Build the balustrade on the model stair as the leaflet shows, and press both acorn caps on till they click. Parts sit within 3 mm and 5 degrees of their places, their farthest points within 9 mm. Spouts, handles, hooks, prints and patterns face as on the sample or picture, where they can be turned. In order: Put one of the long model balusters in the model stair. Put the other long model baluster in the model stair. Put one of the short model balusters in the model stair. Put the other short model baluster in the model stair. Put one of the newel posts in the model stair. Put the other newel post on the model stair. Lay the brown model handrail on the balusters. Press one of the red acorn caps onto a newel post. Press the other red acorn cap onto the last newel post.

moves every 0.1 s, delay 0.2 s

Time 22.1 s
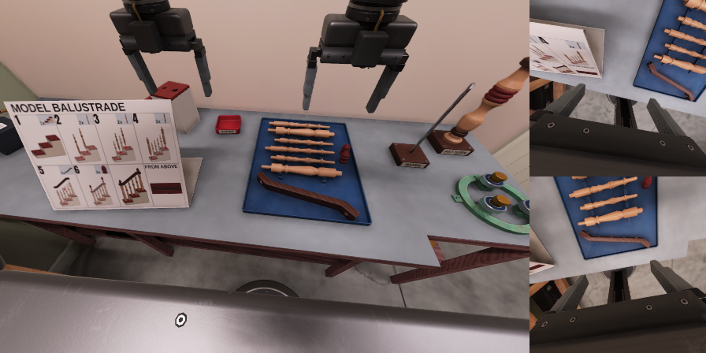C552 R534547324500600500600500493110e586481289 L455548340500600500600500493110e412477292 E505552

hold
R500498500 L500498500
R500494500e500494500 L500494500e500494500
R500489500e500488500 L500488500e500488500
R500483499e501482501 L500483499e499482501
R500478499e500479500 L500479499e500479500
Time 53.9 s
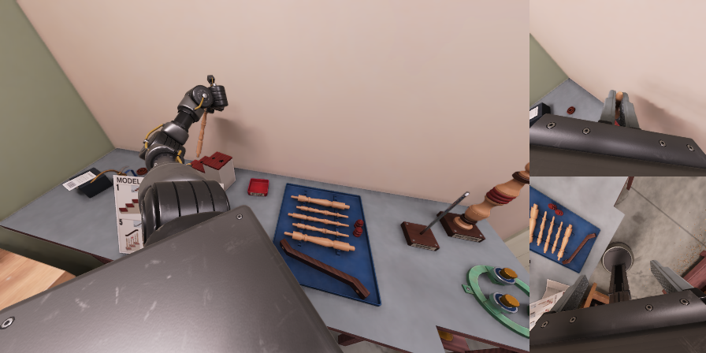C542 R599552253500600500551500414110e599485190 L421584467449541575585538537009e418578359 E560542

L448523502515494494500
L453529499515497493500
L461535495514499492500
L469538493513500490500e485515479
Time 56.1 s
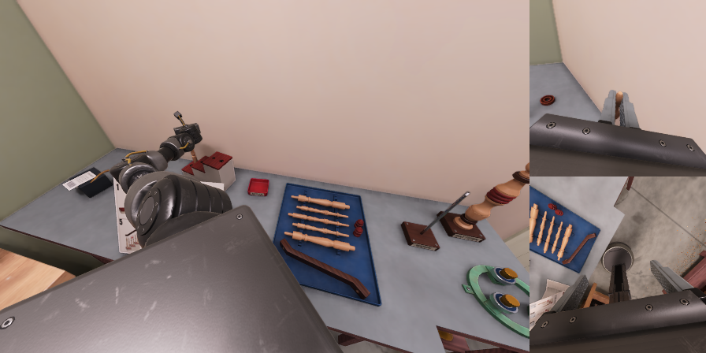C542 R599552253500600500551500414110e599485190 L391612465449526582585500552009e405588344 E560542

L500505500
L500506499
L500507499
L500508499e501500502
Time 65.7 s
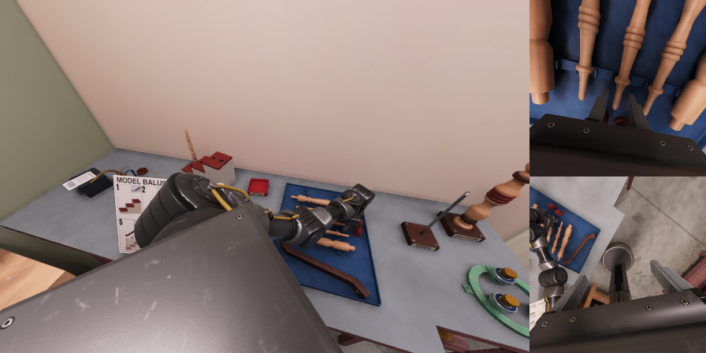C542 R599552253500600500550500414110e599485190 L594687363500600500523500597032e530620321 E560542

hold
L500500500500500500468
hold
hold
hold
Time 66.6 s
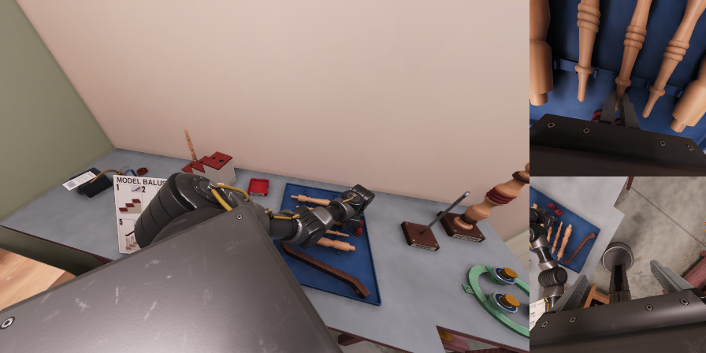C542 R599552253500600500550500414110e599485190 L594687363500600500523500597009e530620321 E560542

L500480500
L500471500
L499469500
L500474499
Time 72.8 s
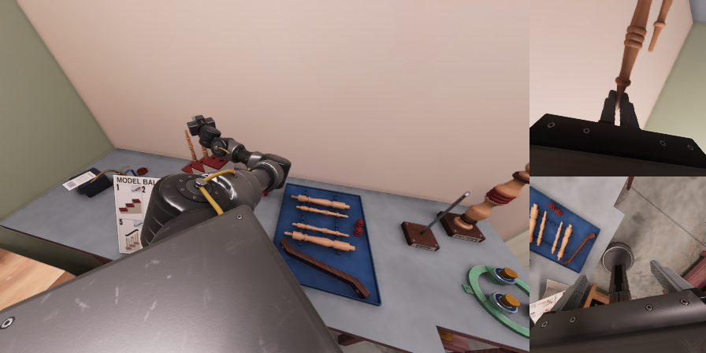C542 R599552253500600500551500414110e599485190 L415592452447500585415499447009e507598361 E560542

L500504499
L500504500
L501505500
L500505500
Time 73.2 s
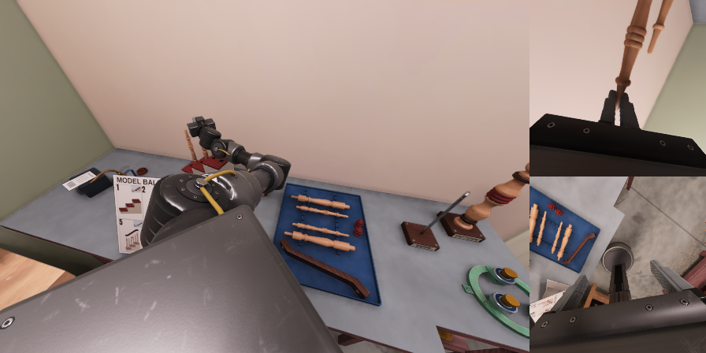C542 R599552253500600500551500414110e599485190 L415593452447500585415500447009e507599361 E560542

L500505499
L500505499499500499500
L500506500
L500506500
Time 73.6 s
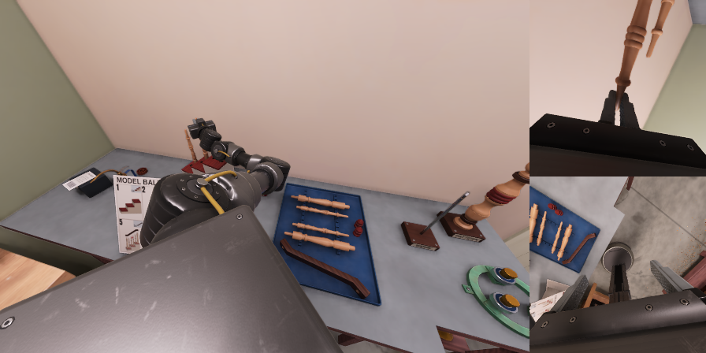C542 R599552253500600500551500414110e599485190 L415596452448500585415500448009e506600360 E560542

L500507500
L500508500
L500509501
L500509501
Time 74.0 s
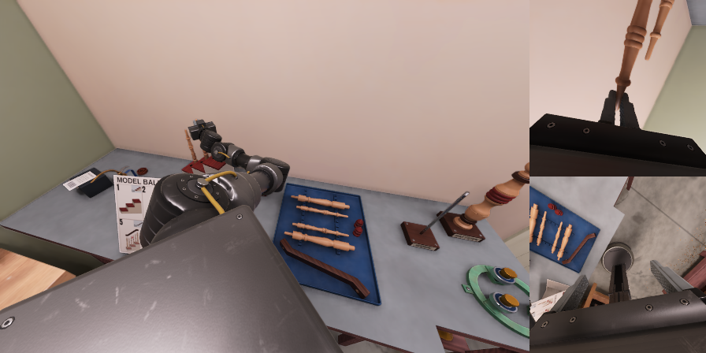C542 R599552253500600500550500414110e599485190 L414597452447500585415500447009e506601360 E560542

L501509500
L501509500
L501509500
L500508501
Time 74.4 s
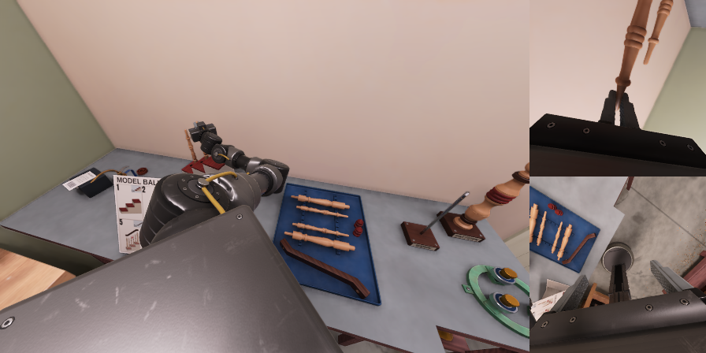C542 R599552253500600500551500414110e599485190 L415600452447500585415500447009e506603359 E560542

L500509501498500499500
L500511501
L500514501497500498500
hold
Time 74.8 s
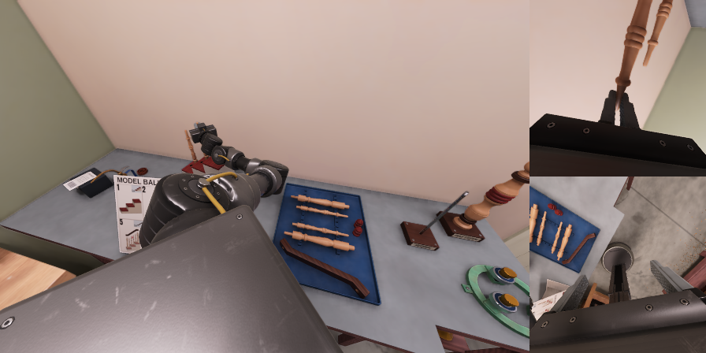C542 R599552253500600500550500414110e599485191 L414600453447499585415500447009e505603360 E560542

hold
hold
L500511503497500498500
L500507503498500499500
L500504503
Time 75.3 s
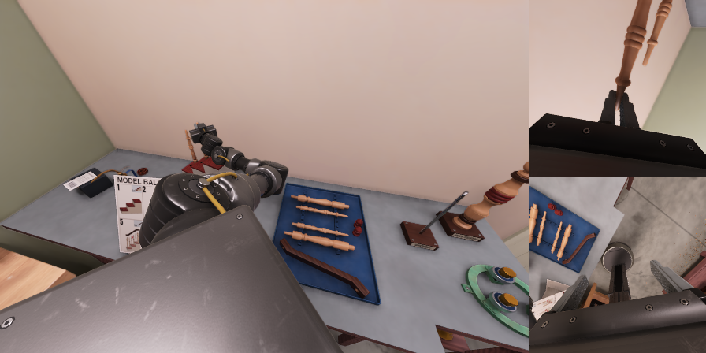C542 R599552253500600500551500414110e599485191 L414600453447499585415500447009e505603360 E560542

L500501502499500499500
L500500501
L500500500501500500523
hold
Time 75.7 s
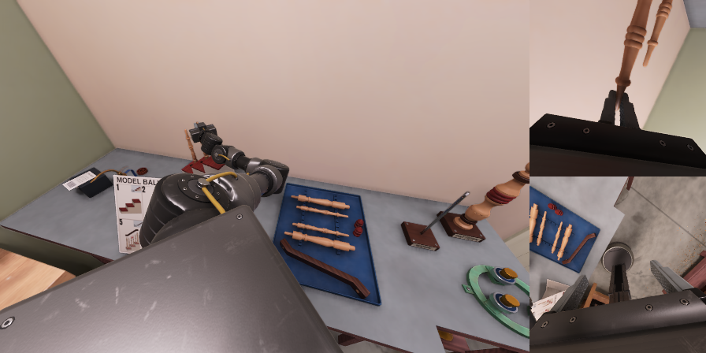C542 R599552253500600500551500414110e599485190 L415600452447500585415500447009e506603359 E560542

hold
hold
hold
hold
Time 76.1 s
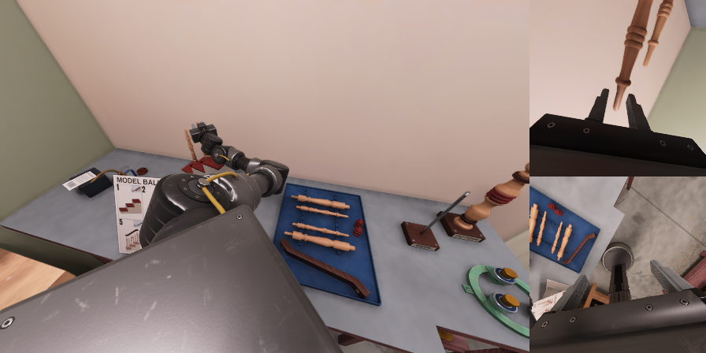C542 R599552253500600500550500414110e599485190 L415600452447499585415500447032e506603359 E560542

hold
hold
hold
L500499499
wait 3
L504494493
L510488485
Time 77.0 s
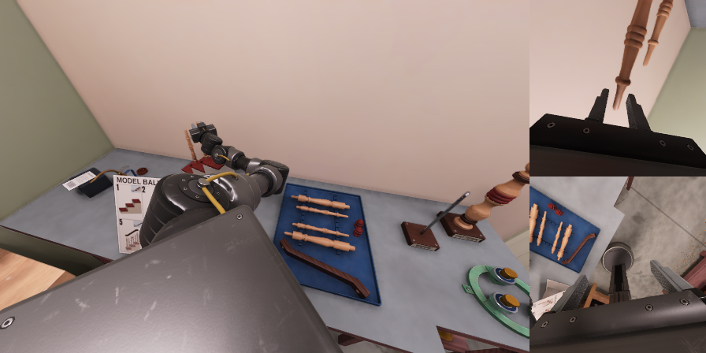C542 R599552253500600500550500414110e599485190 L415600452447499585415500447032e506603359 E560542

L519485479498503501500
L528486478495507502500
L535492482492511503500
L539500489490514504500
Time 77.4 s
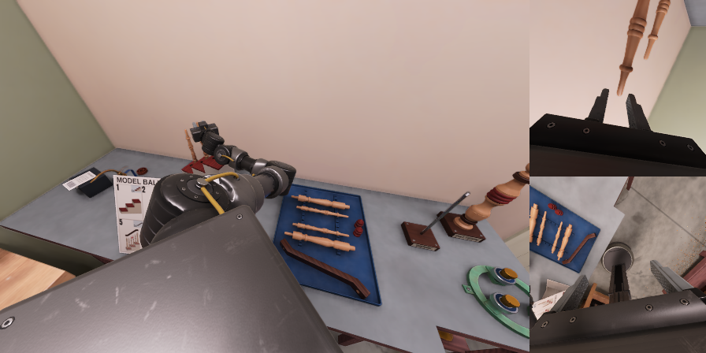C542 R599552252500600500551500414110e599485190 L422595445451502587413497451032e514602355 E560542

L540508492489515505500
L540513493488515505500
L539516493488515505500
L540516492488515505500
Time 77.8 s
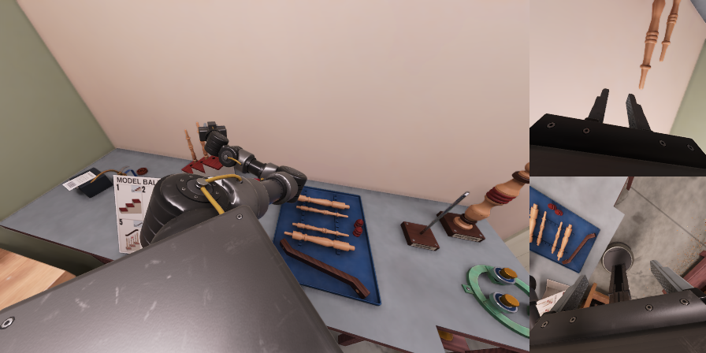C542 R599552253500600500550500414110e599485190 L438598441469513594405486471032e520604349 E560542

L540517491489516505500
L540518490489516505500
L540520488489516505500
L541521487490515506500
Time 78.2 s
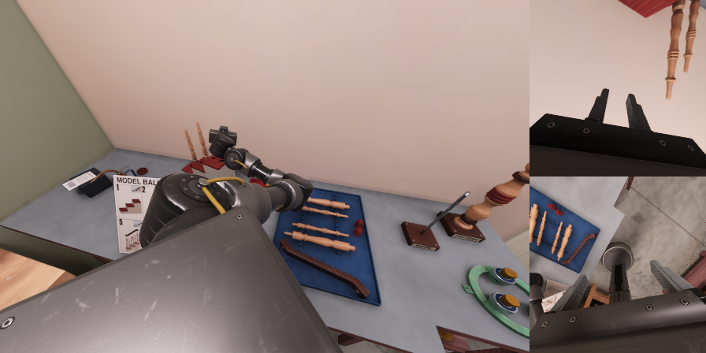C542 R599552253500600500550500414110e599485190 L454605437488527595403476495032e524608343 E560542

L541521486490515506500
L543522484490516507500
L544523481491516507500
L544524479491516507500
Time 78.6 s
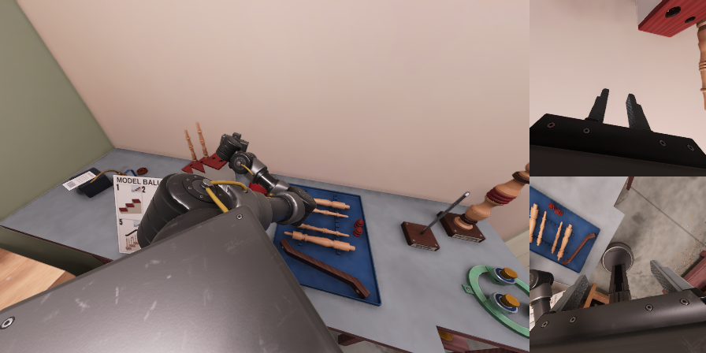C542 R599552253500600500551500414110e599485190 L472613431506541591407469520032e524617333 E560542

L546525478490516507500
L545526477490516508500
L545525476491515508500
L545524476491515508500
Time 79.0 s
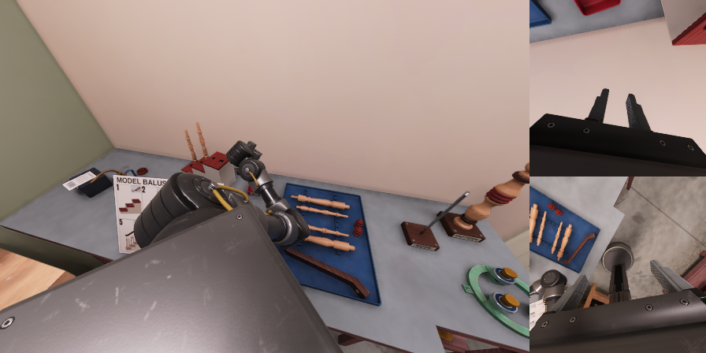C542 R599552253500600500551500414110e599485190 L490624423520554582418464544032e516631320 E560542

L546524475491515508500
L546523474491515509500e472516486
L546524473490515509500e473512491
L545524473490514509500e475508497
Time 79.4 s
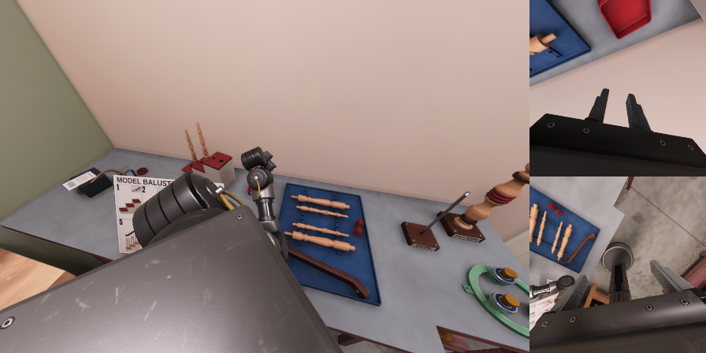C542 R599552253500600500551500414110e599485190 L509634412528567569434462565032e501641311 E560542

L546524473490514510500e479505502
L546523474491513510500
L546523474491513511500
L546522474491513511500
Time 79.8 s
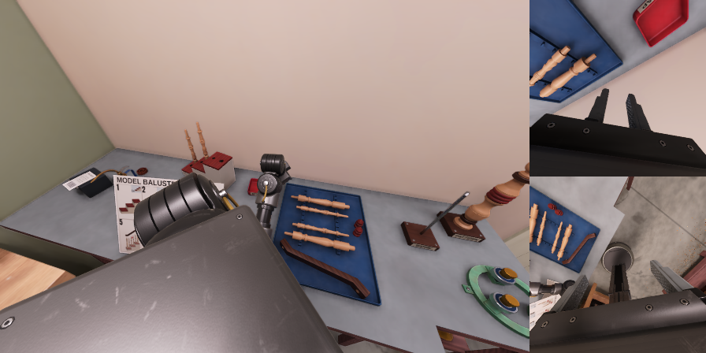C542 R599552253500600500551500414110e599485190 L527644401529580553453464581032e490644311 E560542

L546521474492512512500
L546520474492511512500
L545521473492511512500
L545520472492511512500
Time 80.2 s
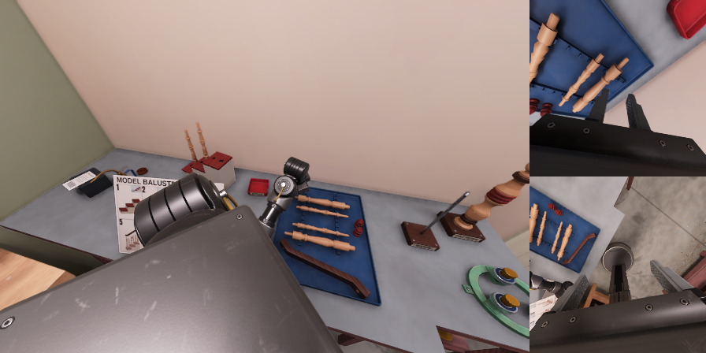C542 R599552253500600500550500414110e599485190 L543653391523589540471467590032e489643315 E560542

L544519471492511513500
L543518470493510513500
L542517469493510513500
L541516467492510513500
